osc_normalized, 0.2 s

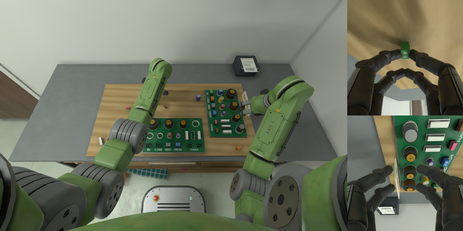R 468 -340 145, 34 0 -94, -1 100 0, 37, tips 18 -27 146, 18 26 146, -18 26 147, -18 -26 147. L 624 156 46, 16 41 -90, -93 37 1, 7, tips 19 11 146, 18 -12 145, -18 -5 145, -18 5 145. Base. Head 0 60. Camera 100 -1 741, 50 0 -87, 0 -100 0

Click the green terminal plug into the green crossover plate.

[0.000, 0.000, 0.000, 0.000, 0.000, 0.000, 0.41, 0.000, 0.000, 0.000, 0.000, 0.000, 0.000, 0.000, 0.000, 0.000, 0.000, 0.000, 0.000, -0.072, -0.010, 0.130, 0.001, 0.002, 0.027, 1.00, 0.000, 0.000, 0.000, 0.000, 0.000, 0.000, 0.000, 0.000, 0.000, 0.000, 0.000, 0.006, 0.000, 0.000, 0.000, 0.000, 0.000]
